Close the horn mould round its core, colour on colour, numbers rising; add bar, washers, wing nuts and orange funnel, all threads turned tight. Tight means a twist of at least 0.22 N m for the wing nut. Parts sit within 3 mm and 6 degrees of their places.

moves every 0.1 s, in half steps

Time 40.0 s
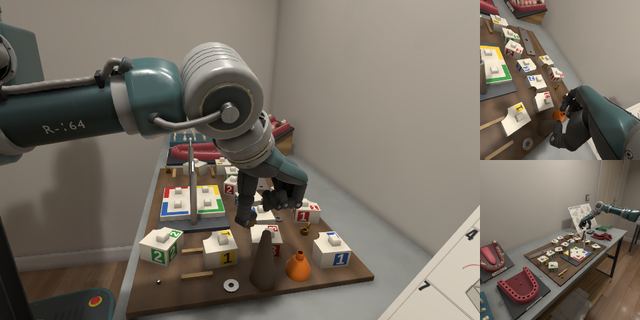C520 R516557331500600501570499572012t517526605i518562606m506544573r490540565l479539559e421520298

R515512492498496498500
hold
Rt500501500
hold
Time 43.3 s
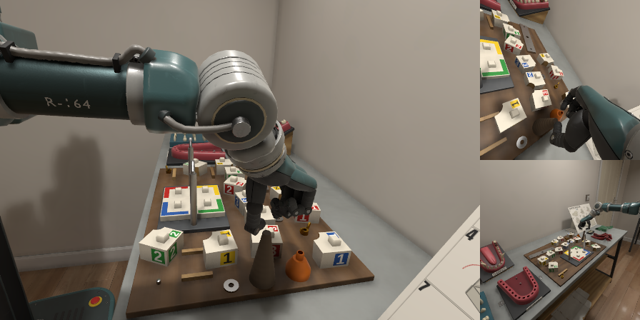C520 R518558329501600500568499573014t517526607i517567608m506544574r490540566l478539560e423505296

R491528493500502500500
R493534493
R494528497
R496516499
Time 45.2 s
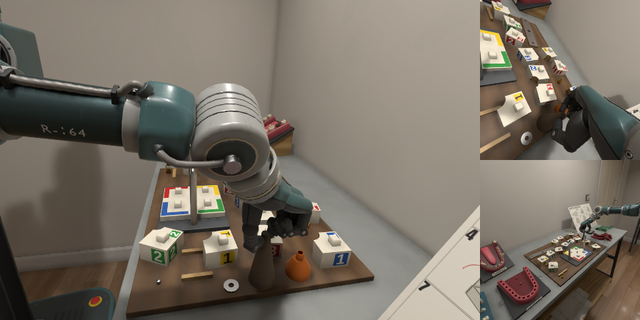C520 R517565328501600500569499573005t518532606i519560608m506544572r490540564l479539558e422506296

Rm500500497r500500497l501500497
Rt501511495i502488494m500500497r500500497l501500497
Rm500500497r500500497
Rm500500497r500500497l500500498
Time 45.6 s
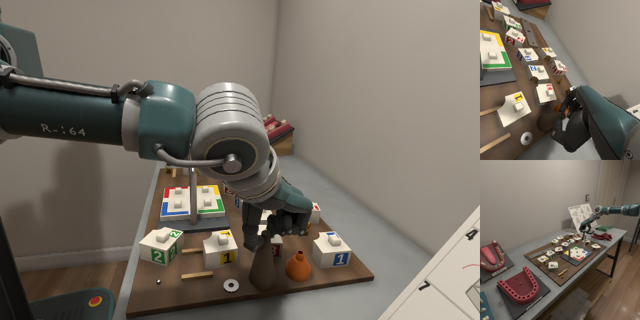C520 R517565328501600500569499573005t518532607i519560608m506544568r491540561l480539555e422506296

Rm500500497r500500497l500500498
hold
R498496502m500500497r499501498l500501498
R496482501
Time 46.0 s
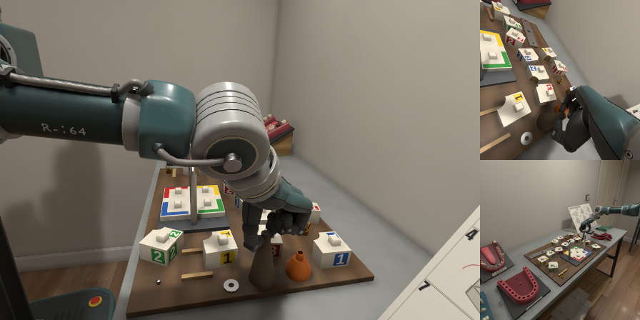C520 R517565328501600500569499573005t518532607i519560608m506544565r490540558l479540552e422506296

R495462505
R485440520500498500500m500501498r500501499l500501499
R472426536498494500500
R459428556498492500500
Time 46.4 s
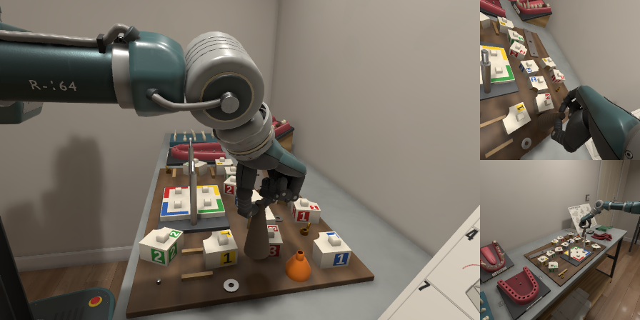C520 R513552333501600500567499574005t518532607i519559608m506545563r490541557l478541551e420504294

R449438571500490500500r500501499l500501499
R443444580500488500500
R441444584500488500500
R438446586502488502500
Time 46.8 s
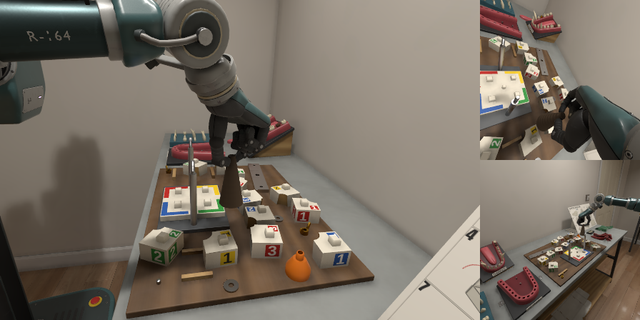C520 R503542348501600500561499579005t518532607i519559608m506545563r490542556l478542551e417502292

R438446586502488502500
R438448586500488500500
R438456586500488500500
R438478588500488500500
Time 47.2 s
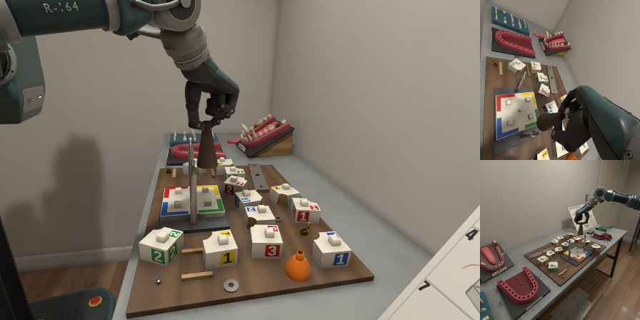C520 R488530369501600500553499585005t518532607i519559608m506545563r490542556l478542551e419502293

R438510586500488500500e515498510
R451552567500492502500e509502505
R469584544502494502500e500510498
R485590522e495514495
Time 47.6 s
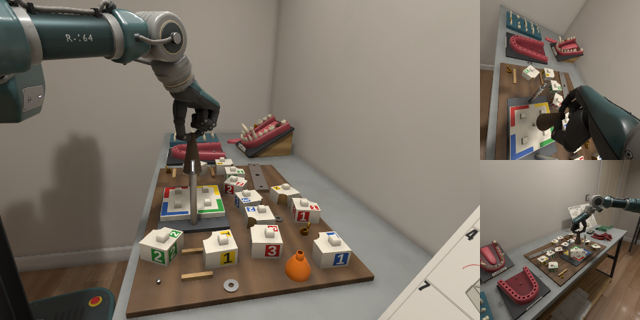C520 R479543382500600500547500588005t518532607i519559608m506545563r490542556l478542551e421502295

R493576509e495510495
R495554503
R496534501
hold
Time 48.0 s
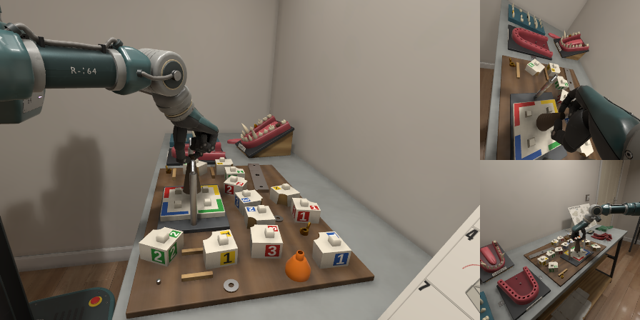C520 R479554382500600500547500588005t518532607i519559608m506545563r490542556l478542551e421504295

R498502500
R498498502
hold
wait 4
R500498502
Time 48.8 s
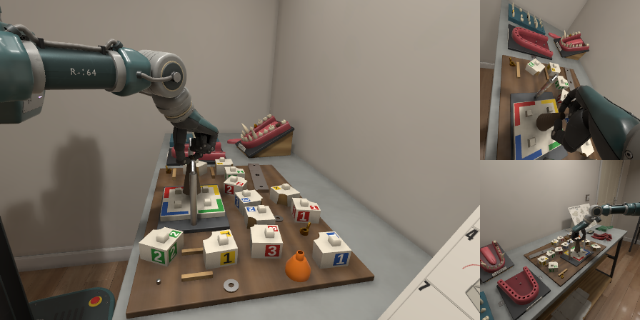C520 R479554382500600500547500588005t518532607i519559608m506545563r490542556l478542551e421504295

hold
hold
hold
R498506502
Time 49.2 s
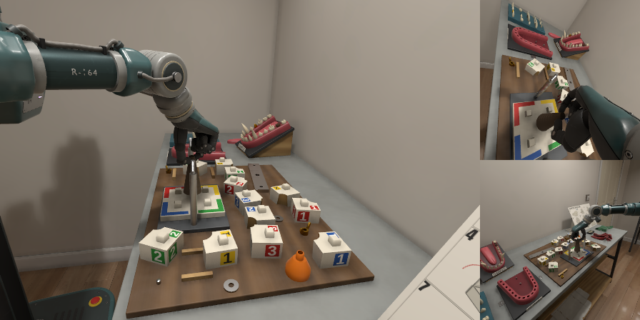C520 R479554382500600500547500588005t518532607i519559608m506545563r490542556l478542551e421504295

R500514500
R500516500
R498516502
R498516502
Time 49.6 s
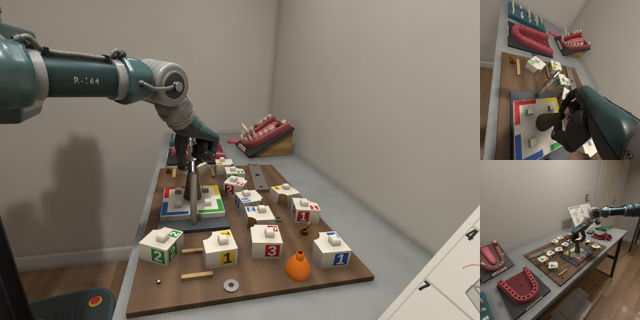C520 R480558382500600500547500588005t518532607i519559608m506545563r490542556l478542551e421505295

R498512502
R498506502
hold
hold
Rt500509496i501491496r500501500
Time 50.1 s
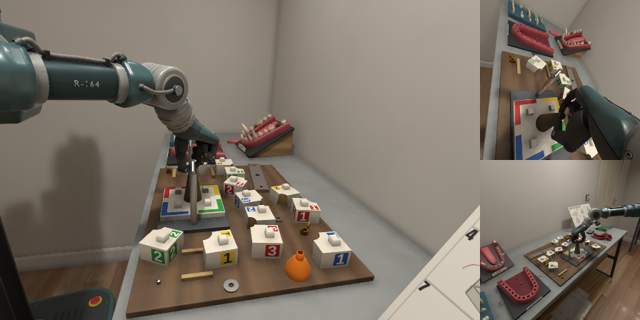C520 R480559382500600500547499588005t518532607i519559608m506545563r490542556l478542551e421505295

R498502500t500503499i500497499
R498500500t500499500i500501500r500499500
R498498500t500498500r500499500
R498484500t500497500i500502500
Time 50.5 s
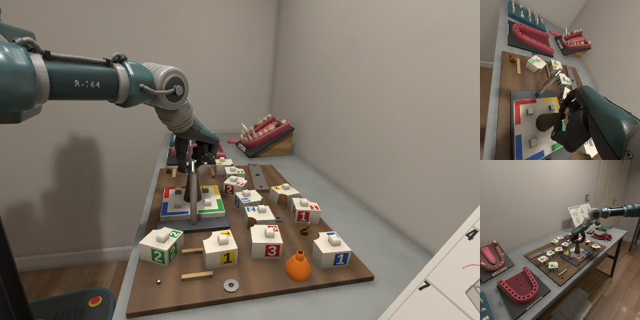C520 R480559382500600500547500588007t518531607i518560608m506545563r490542556l478542551e421505295

R498464500t500497500i500503500
R502438490498494498500t499495500i499507500m500499503r500499502l500499502
R508424475499486496500t500497499m500499506r500499503l500499503
R519440454499474496500m500500507r500499507l501498506
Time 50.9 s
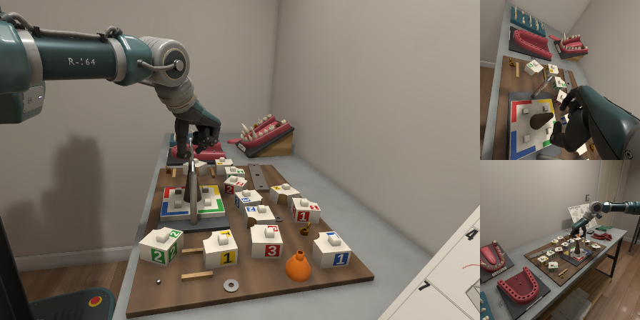C520 R481548379502600500543499590014t517526607i518566608m506544566r490541558l478541552e420503294

R528464437499464496500i500501499m500500506r500499506l500499504
R535486426497460493500m500500505l500500502
R536498421497458491500m500500504r500500502l500500502
R537504419499456492500r500500502
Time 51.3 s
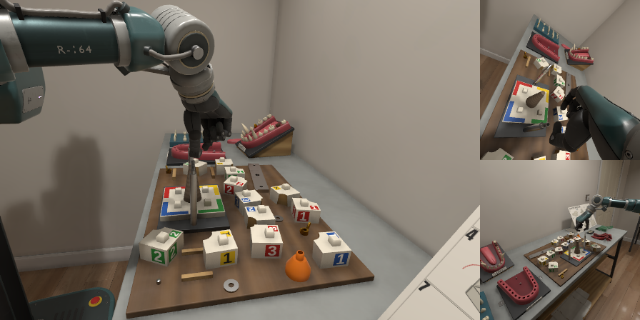C520 R489543363507600499516500599015t518526606i518567607m506544573r490540564l478540557e419503294

R537508419499456492500
R536522423499456492500r500500502l500500501
R533538428499460492500e524504516
R525562441499468494500l501499502e524504514
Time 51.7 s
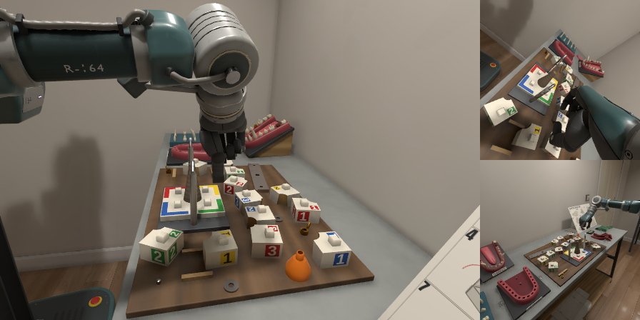C520 R497548346512599503484499599015t518526606i518567607m506544574r490540566l478540558e423504296

R519580456499476494500e522512515
R510582475501486496500
R502574490500494498500
R498552498
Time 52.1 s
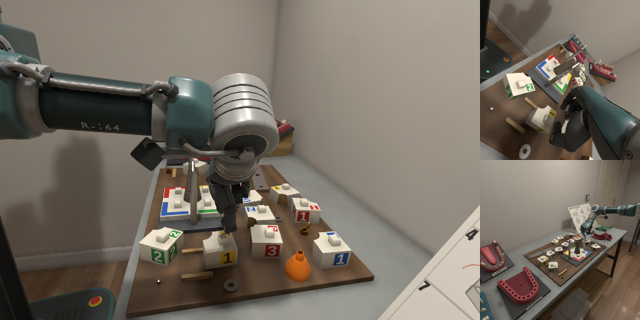C520 R501566340514599505472499596015t518526606i518567607m506544574r490540566l479539560e426507299

R498530502
R498514502
hold
hold
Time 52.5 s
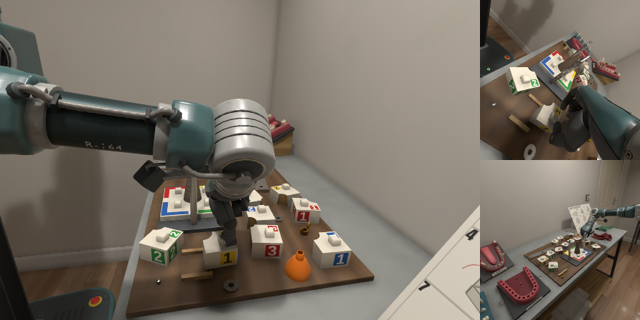C520 R501570340514599504472500596015t518526606i518567607m506544574r490540566l479539560e426508299

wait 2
R496508501498500500500t500505500i500495500
R496518499
R496522499i500495500
R498518500t500502500i501495500
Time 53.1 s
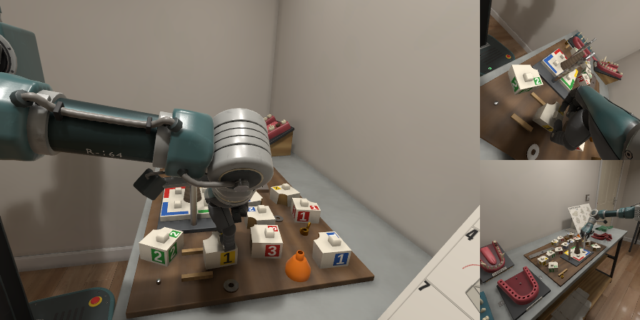C520 R501573339514599503472501596008t518530606i518563608m506544574r490540566l479539560e427509299

R498510502t500502500i501495500
R498502502500500502500t500502500i500500501
Rt500503500i500501500
Rt500501499i500497499r500500499l500500499
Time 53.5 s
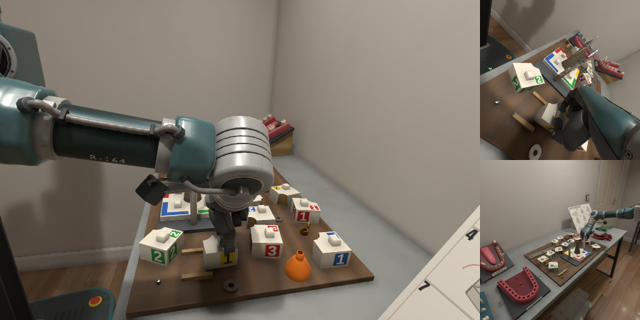C520 R501575339514599503472500596005t518532606i518561608m506544574r490540566l479539560e427510300

Rt500503498i501493497m500500497r500500497l500500498
Rt501505497i502491496l501500497
R498496502m500500497r500500497
R498480502t500507497i501491496m500500497r500500497l501501497
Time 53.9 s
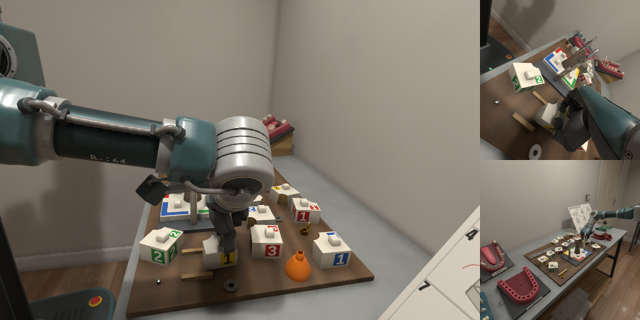C520 R501575339513599503472500596004t518532606i519559608m506544571r491540564l479539557e427510300

R495456503t500507497m500500497
R495422507500496498500m500500497r500500497l500500498
R494396513500490498500m500500497r500500497l500500498
R490394529498478500500
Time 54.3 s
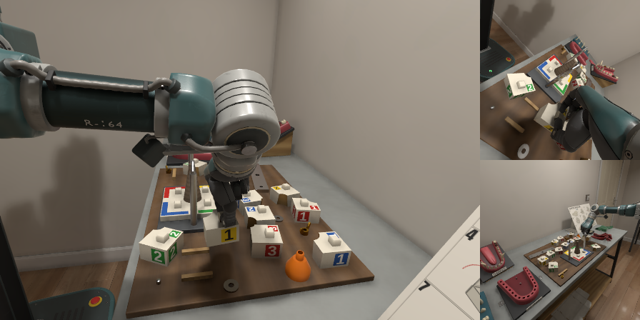C520 R500560341514599504469500595004t518532607i518559608m506544567r491540560l479539554e426507299

R485406546498464502500m500500497r499501497l500501498
R482428562500452502500e543486535
R481452572500444500500e548486542
R478470576500440500500m500501498r500501499l500501499
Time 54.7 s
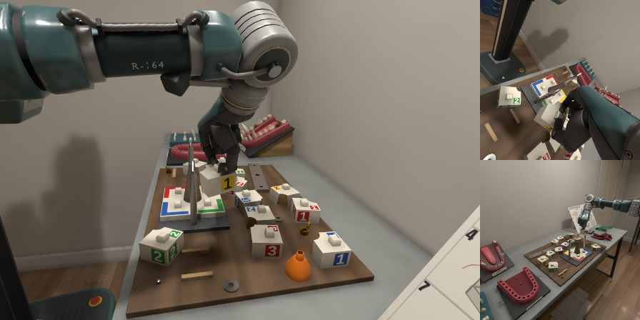C520 R497545351512599507444501583004t518532607i518559608m506544564r490540558l479540552e434504305

R476480577500440502500
R478484580500440502500
R478486580500438500500r500501499l500501499
R478486578500438500500
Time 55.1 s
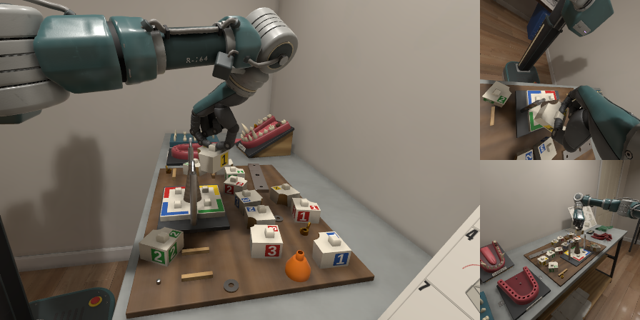C520 R493541368508599512413501549005t518532607i518559608m506545563r490541557l478541552e445503318

R478488578500440500500
R478498580500440500500
R478514578500442500500
R480548564500450502500
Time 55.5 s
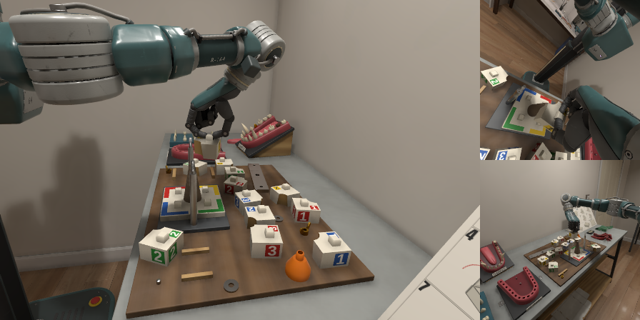C520 R488541387501599514400501500005t518532607i518559608m506545563r490542556l478542551e453501332

R485578548500462500500
R490590529500478500500
R494582513500490500500
R495560503e503486509
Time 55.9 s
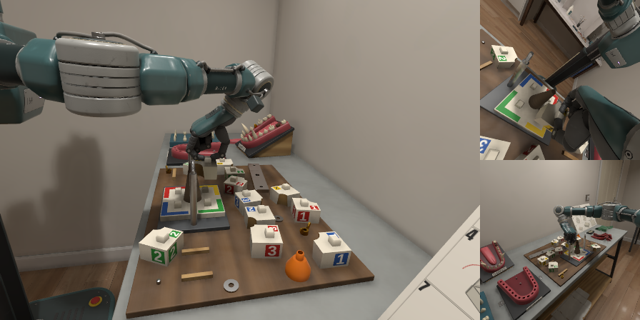C520 R486559394498599513402500480005t518532607i518559608m506545563r490542556l478542551e455508339

R498536502e501472504
R498512502
hold
R498498500
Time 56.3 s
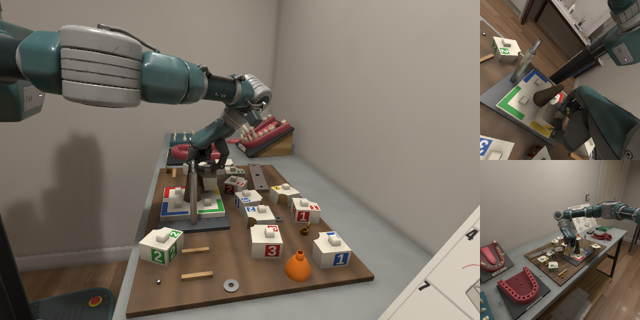C520 R486564394498599513402501480005t518532607i518559608m506545563r490542556l478542551e456505340

hold
hold
hold
R493508495
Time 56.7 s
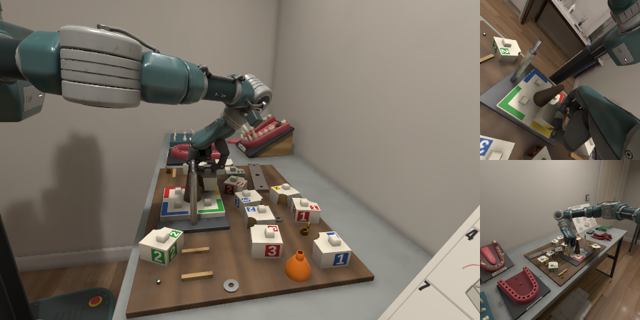C520 R486564394498599513402501480005t518532607i518559608m506545563r490542556l478542551e456505340

R489518490
R491522491
R494518497
R496510501
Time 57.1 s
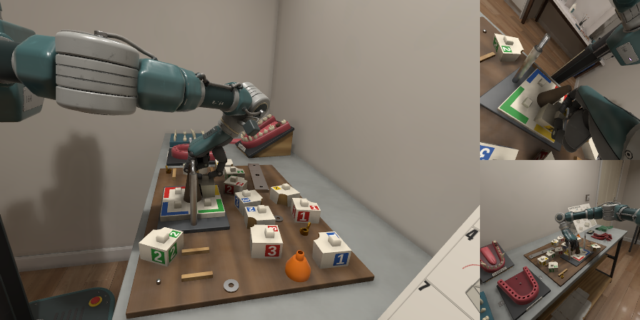C520 R485569393498599514402501480005t518533607i518559609m506545563r490542556l478542551e455507338

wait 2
Rt500505497i501493496r500501500
R498500500t500502499i500498499
R498498500t500499500i500501500r500499500
R498494500t500498500i500501500r500499500
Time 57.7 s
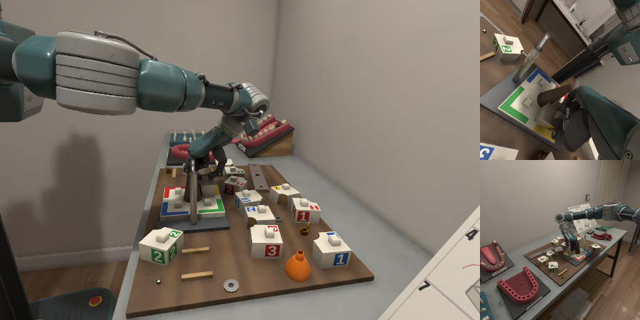C520 R485569393498599513402501480005t517532606i518560609m506545563r490542556l478542551e455507338

R498480500500502500500t500497501i500502500
R500466500500506500500t500497500i500502500
R508462499500518500500t500494501i499507499m500499504r500499502l500499501
R517468496498532500500t500496499m500498507r500499506l501498505
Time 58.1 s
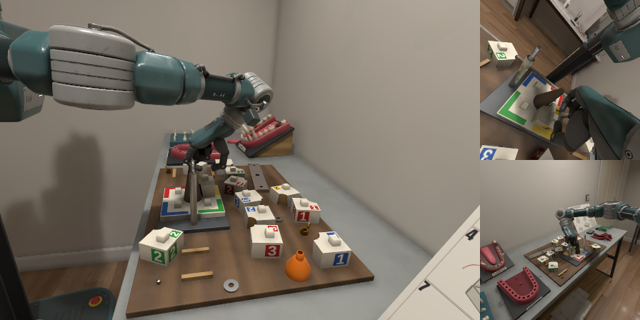C520 R486562392499599513401500490013t517527607i517565608m506544565r490541557l478541551e455505337

R528484492498548500500m500498507r500499505l500498504e492494485
R534498489498560500500t500500499m500500506l501498504e491496480
R536506487498568500500m500501505r500500502l501498503
R540506490498572500500l501499503
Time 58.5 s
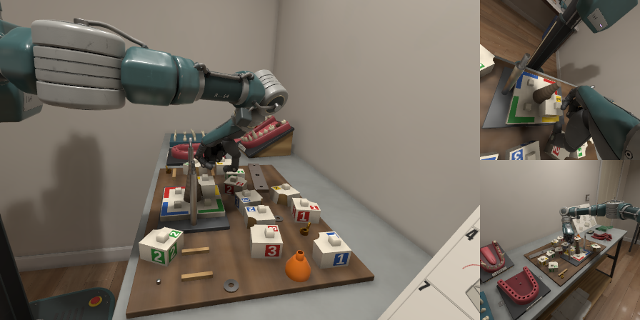C520 R493562390504599511404500529015t517526606i517568608m506543572r491540562l479539556e453505333

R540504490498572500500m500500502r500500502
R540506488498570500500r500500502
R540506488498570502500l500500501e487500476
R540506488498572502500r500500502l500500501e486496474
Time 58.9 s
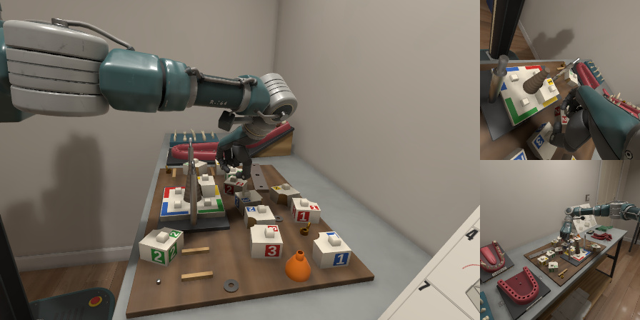C520 R503564387507600506433500574015t517526606i517568608m506544574r491540564l479539558e450506327

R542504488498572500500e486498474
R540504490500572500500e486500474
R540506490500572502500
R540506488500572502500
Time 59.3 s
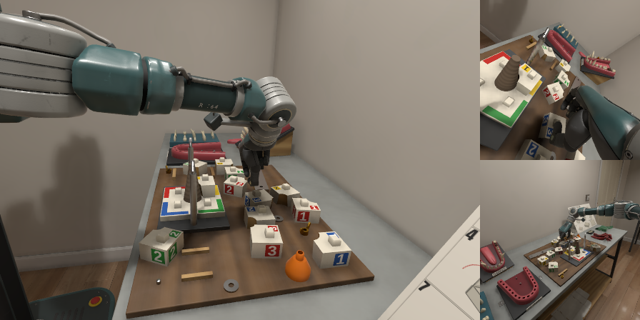C520 R513565384507600501481500598015t517526606i517568608m506543574r491540566l479539559e447505321

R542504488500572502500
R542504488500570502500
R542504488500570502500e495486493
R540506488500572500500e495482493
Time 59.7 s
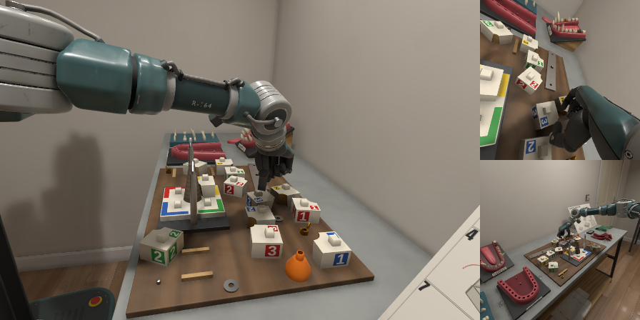C520 R524566380504600498541500591015t517526606i517568608m506543574r491540566l479539559e445504319

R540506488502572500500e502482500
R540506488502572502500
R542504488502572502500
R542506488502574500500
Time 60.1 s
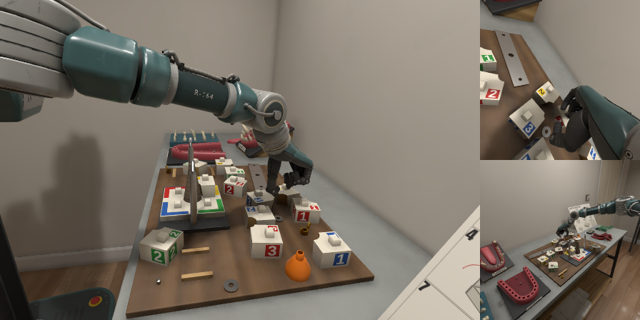C520 R534568377501600498582500557015t517526606i517568608m506543574r491540566l479539559e446500320

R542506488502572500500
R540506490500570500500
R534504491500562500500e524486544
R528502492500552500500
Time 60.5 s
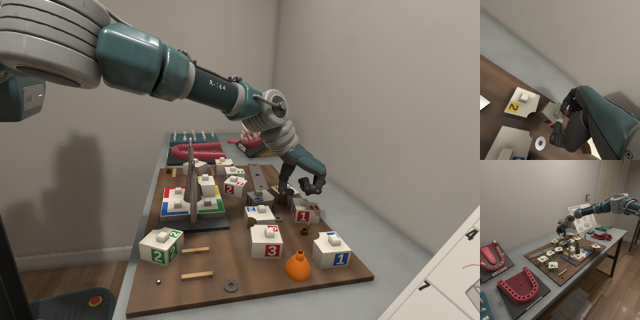C520 R541570375500600500599500517015t517526606i517568608m506543574r491540566l479539559e451496328

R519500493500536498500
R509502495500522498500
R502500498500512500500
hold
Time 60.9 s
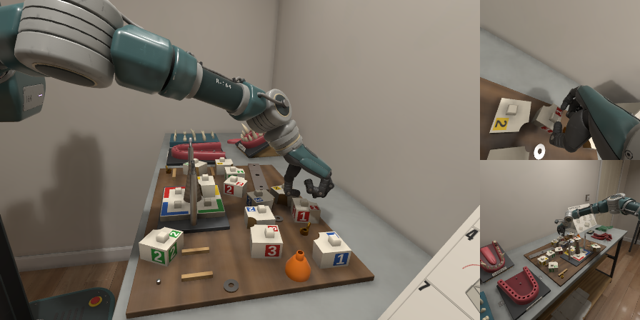C520 R545570374500600501600500497015t517526606i517568608m506543574r491540566l479539559e453496332

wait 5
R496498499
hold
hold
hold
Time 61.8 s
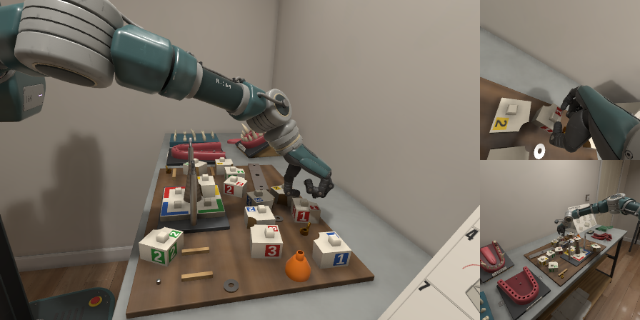C520 R545570374500600500600500497015t517526606i517568608m506543574r491540566l479539559e453496332

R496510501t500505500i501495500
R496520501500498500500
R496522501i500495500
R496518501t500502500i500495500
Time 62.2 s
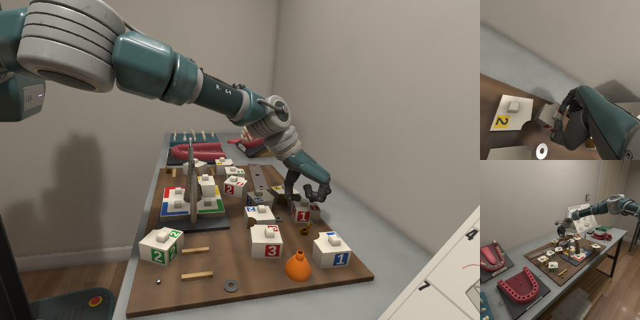C520 R545573374500600500600500498008t517530606i518563608m506543574r491540566l479539559e453498332

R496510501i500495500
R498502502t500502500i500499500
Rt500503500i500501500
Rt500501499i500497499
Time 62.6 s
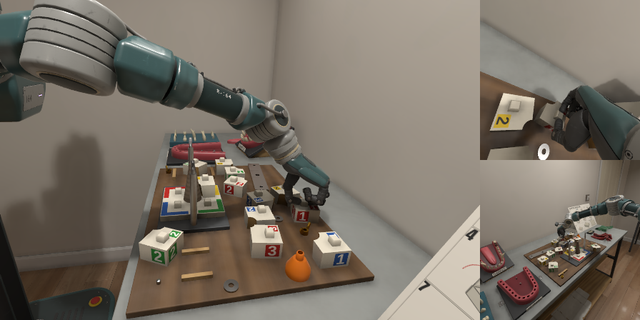C520 R545575374500600500600500498005t517532606i518561608m506543574r491540566l479539559e453499332

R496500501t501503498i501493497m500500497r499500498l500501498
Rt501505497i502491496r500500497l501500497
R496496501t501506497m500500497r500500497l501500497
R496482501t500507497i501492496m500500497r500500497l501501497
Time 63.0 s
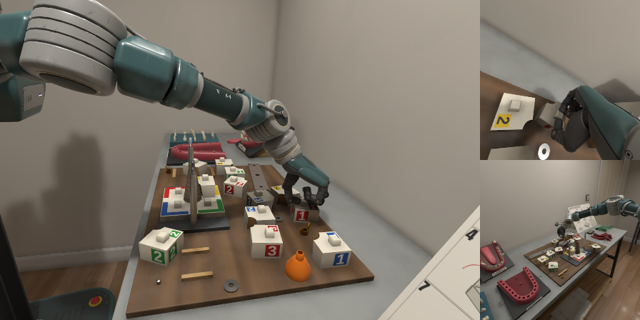C520 R544575374500600500600500498004t518532606i519559608m506543571r490540563l479539556e453499332

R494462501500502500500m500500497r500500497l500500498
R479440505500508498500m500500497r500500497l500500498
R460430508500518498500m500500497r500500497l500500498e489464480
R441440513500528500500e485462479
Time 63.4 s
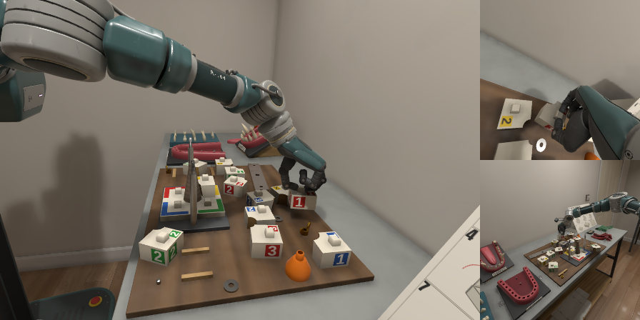C520 R540564375501600501600499492004t518533606i518559608m506544567r491540559l479539554e451493328

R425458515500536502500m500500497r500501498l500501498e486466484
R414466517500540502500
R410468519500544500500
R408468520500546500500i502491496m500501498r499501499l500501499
